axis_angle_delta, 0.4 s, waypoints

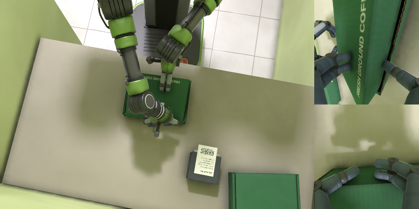R 617 25 60, 18 -1 -98, -4 -100 0, 26, tips 0 -22 129, 12 21 131, -12 21 130. L 456 33 110, 55 -3 -84, -84 4 -55, 56, tips 0 36 135, 12 -36 135, -12 -37 136. Base. Camera 777 32 1383, -18 -2 -98, -9 100 0

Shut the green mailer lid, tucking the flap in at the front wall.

right position: -0.1 0.1 -0.2; rotation: 0.13 0.23 -0.96 0.4; gripper: 2.6; thumb: 0.0 0.1 0.0; index: 0.0 0.0 0.0; middle: 0.0 -0.1 -0.1
left position: -2.3 0.1 0.5; rotation: -0.22 -0.97 0.05 0.5; gripper: 5.7; thumb: 0.0 0.2 0.3; index: 0.0 0.0 0.2; middle: 0.0 0.1 0.1
base: 0.0 0.0 0.0
